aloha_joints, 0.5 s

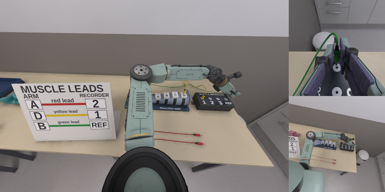R joints -9 99 94 93 -114 -31 -161, 653 -534 117, -3 -83 -56, -100 4 0, 11. Torso joints 602. Base. Camera 236 1 531, 68 1 -73, 1 -100 0
[-0.158, 1.730, 1.635, 1.616, -1.991, -0.547, -2.818, 0.09, 0.602, 0.000, 0.000, 0.000]

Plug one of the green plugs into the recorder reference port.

[-0.161, 1.715, 1.652, 1.627, -1.972, -0.528, -2.821, 0.00, 0.602, 0.000, 0.000, 0.000]
